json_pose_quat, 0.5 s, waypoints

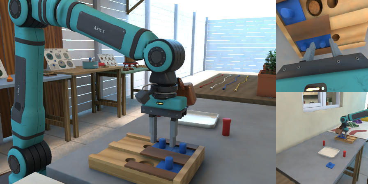R 667 125 56, 0 0 -100, -97 -24 0, 44. Camera 1029 -352 304, -68 71 -19, 72 69 0
{"arm": {"position": [0.667, 0.125, 0.056], "rotation": [0.001, -0.787, 0.617, 0.000], "gripper": 0.044}}

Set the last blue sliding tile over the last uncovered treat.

{"arm": {"position": [0.626, 0.201, 0.091], "rotation": [0.001, -0.789, 0.614, 0.001]}}
